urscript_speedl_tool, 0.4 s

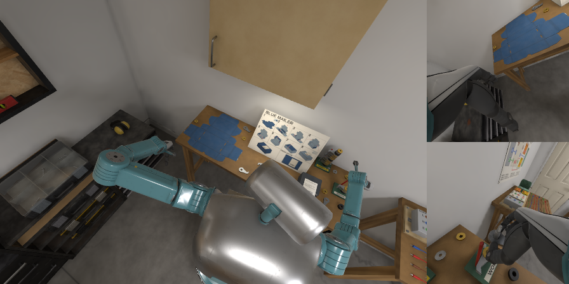R 870 1005 423, 16 91 37, 91 0 -41, 17, tips 18 24 107, 18 67 108, 6 45 63. L -216 957 557, -2 98 -17, -11 -17 -98, 96, tips 15 12 123, 21 -106 124, 4 -106 125. Base. Camera 1149, 3 82 57, 100 -4 0

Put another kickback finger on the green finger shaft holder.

speedl(in_tool([-0.067, 0.002, 0.154, 0.00, 0.00, 0.00]), a=5) # right
rq_move(251) # right
set_thumb([0.000, 0.000, 0.000]) # right
set_index([0.000, 0.000, 0.000]) # right
set_middle([0.000, 0.000, 0.000]) # right
speedl(in_tool([0.000, 0.000, 0.000, 0.00, 0.00, 0.00]), a=5) # left
rq_move(0) # left
set_thumb([0.000, 0.000, 0.000]) # left
set_index([0.000, 0.000, 0.000]) # left
set_middle([0.000, 0.000, 0.000]) # left
set_base([0.000, 0.000, 0.000])
